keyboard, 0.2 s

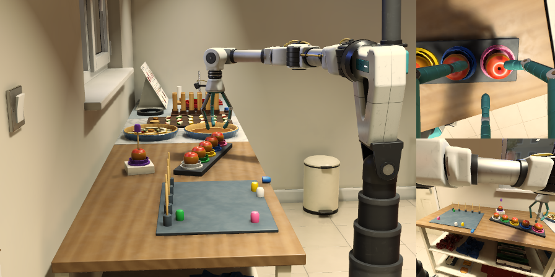R 24 468 2332, 0 100 1, 74 0 67, 67, tips 0 -40 199, 35 20 200, -34 20 199. Base. Camera 1379, 0 22 98, 100 1 0

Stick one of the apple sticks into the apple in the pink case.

-
